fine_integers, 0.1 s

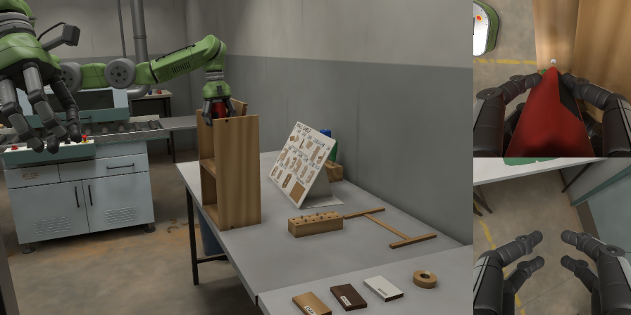R 577 -546 523, 41 -29 -87, 2 -95 33, 21, tips 19 -19 147, 18 19 147, -18 19 147, -18 -18 147. L 705 269 369, 6 -8 -99, 92 39 3, 21, tips 20 17 144, 18 -20 145, -18 -16 144, -18 16 144. Base. Camera 872 -1065 640, -8 96 -28, 100 7 -4
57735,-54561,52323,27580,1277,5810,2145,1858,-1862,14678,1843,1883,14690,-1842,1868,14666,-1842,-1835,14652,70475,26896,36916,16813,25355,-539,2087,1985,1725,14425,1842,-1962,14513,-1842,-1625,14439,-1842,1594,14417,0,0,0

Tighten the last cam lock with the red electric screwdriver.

57763,-54556,52296,27585,1278,5812,2145,1858,-1862,14678,1842,1883,14690,-1842,1868,14666,-1842,-1835,14652,70511,26973,37088,16827,25366,-549,591,1776,-1561,12435,1842,2847,11112,-1842,2801,11322,-1842,-2798,11220,-2,-1,0
